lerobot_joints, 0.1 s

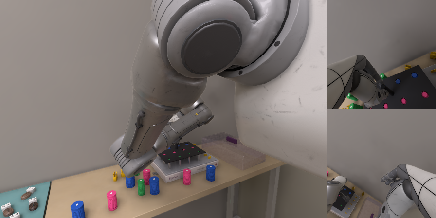R joints 91 72 -46 122 -95 99 -111, 485 -180 530, 0 0 -100, 100 0 0, 104, tips 9 -10 133, 25 112 135, 7 113 135, -11 113 131. L joints 42 12 -59 98 4 -101 82, 612 -24 134, 2 0 -100, -97 -24 -2, 0, tips 17 -40 133, 17 -61 135, 7 -49 67, -11 -47 60. Torso joints 826. Base. Camera -109 379 466, 88 -42 -21, -43 -90 -2
{"right_j1.pos": 90.6, "right_j2.pos": 72.0, "right_j3.pos": -46.2, "right_j4.pos": 121.6, "right_j5.pos": -94.9, "right_j6.pos": 98.6, "right_j7.pos": -111.1, "right_grip.pos": 100, "right_thumb_x.pos": 8.8, "right_thumb_y.pos": -10.0, "right_thumb_z.pos": 133.1, "right_index_x.pos": 24.9, "right_index_y.pos": 112.2, "right_index_z.pos": 134.9, "right_middle_x.pos": 6.5, "right_middle_y.pos": 112.7, "right_middle_z.pos": 135.3, "right_ring_x.pos": -11.4, "right_ring_y.pos": 113.1, "right_ring_z.pos": 131.4, "left_j1.pos": 41.9, "left_j2.pos": 11.7, "left_j3.pos": -59.2, "left_j4.pos": 98.4, "left_j5.pos": 3.8, "left_j6.pos": -100.7, "left_j7.pos": 81.8, "left_grip.pos": 0, "left_thumb_x.pos": 16.8, "left_thumb_y.pos": -39.7, "left_thumb_z.pos": 133.4, "left_index_x.pos": 17.4, "left_index_y.pos": -61.1, "left_index_z.pos": 134.7, "left_middle_x.pos": 6.9, "left_middle_y.pos": -48.8, "left_middle_z.pos": 67.2, "left_ring_x.pos": -10.8, "left_ring_y.pos": -46.7, "left_ring_z.pos": 60.2, "t1.pos": 825.9, "forward.pos": 0.0, "left.pos": 0.0, "turn_left.pos": 0.0}

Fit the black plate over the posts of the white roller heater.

{"right_j1.pos": 90.6, "right_j2.pos": 72.0, "right_j3.pos": -46.2, "right_j4.pos": 121.7, "right_j5.pos": -94.9, "right_j6.pos": 98.6, "right_j7.pos": -111.1, "right_grip.pos": 100, "right_thumb_x.pos": 8.8, "right_thumb_y.pos": -9.9, "right_thumb_z.pos": 133.1, "right_index_x.pos": 24.9, "right_index_y.pos": 112.2, "right_index_z.pos": 134.9, "right_middle_x.pos": 6.5, "right_middle_y.pos": 112.7, "right_middle_z.pos": 135.4, "right_ring_x.pos": -11.4, "right_ring_y.pos": 113.0, "right_ring_z.pos": 131.4, "left_j1.pos": 40.6, "left_j2.pos": 11.7, "left_j3.pos": -60.3, "left_j4.pos": 96.0, "left_j5.pos": 2.7, "left_j6.pos": -97.7, "left_j7.pos": 82.4, "left_grip.pos": 0, "left_thumb_x.pos": 19.3, "left_thumb_y.pos": -68.7, "left_thumb_z.pos": 120.4, "left_index_x.pos": 23.2, "left_index_y.pos": -33.4, "left_index_z.pos": 120.5, "left_middle_x.pos": 6.8, "left_middle_y.pos": -48.3, "left_middle_z.pos": 67.6, "left_ring_x.pos": -10.8, "left_ring_y.pos": -46.1, "left_ring_z.pos": 60.3, "t1.pos": 826.2, "forward.pos": 0.0, "left.pos": 0.1, "turn_left.pos": 0.0}
